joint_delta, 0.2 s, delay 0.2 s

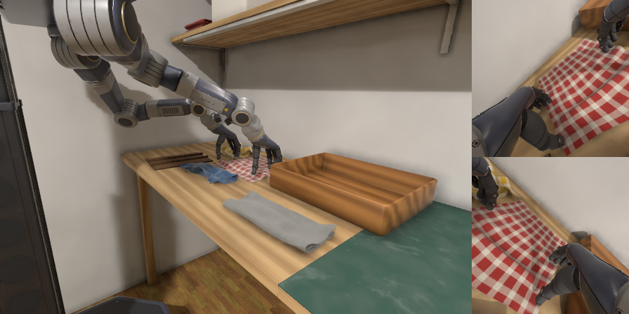R joints -55 79 113 80 -49 -39 -56, 576 -78 792, -1 0 -100, 99 11 -1, 74, tips 15 3 126, 21 92 126, 4 92 125, -13 93 121, -28 95 107. L joints 39 47 -79 85 25 -64 38, 569 137 794, -1 0 -100, -99 10 1, 72, tips 16 -5 125, 21 -92 126, 4 -92 125, -13 -94 122, -27 -95 107. Torso joints 554. Base. Camera 0 -721 1070, 56 78 -27, 82 -58 1

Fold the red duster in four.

R516506502479488510502480t500509498i500485500m500487500r500487500l501486502 L484509512478507512496477t500492500i500515500m500513500r500513500l500513502 B500500500
